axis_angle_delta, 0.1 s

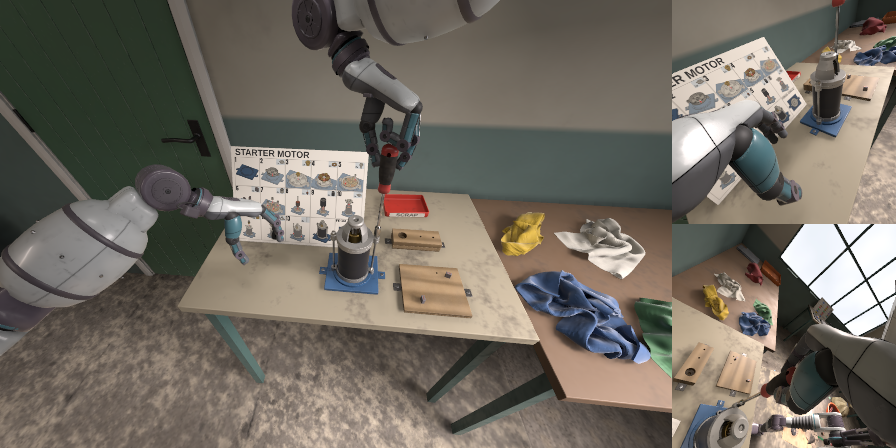R 653 -52 372, -22 -3 -98, -29 -95 9, 11, tips 21 37 152, 23 82 155, 9 55 79. L 618 244 126, -18 -25 -95, -81 58 0, 84, tips 22 -6 153, 34 -110 155, 9 -110 154. Base. Camera 205 7 611, 73 7 -69, 9 -100 0

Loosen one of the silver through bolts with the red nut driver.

right position: -0.2 0.0 -0.4; rotation: -0.01 0.00 1.00 30.1; gripper: 0.0; thumb: 0.6 4.0 -1.7; index: 0.8 -4.2 -1.8; middle: 0.0 0.0 0.1
left position: 0.0 0.0 0.0; gripper: 8.5; thumb: 0.0 0.0 0.0; index: 0.0 0.0 0.0; middle: 0.0 0.0 0.0
base: 0.0 0.0 0.0
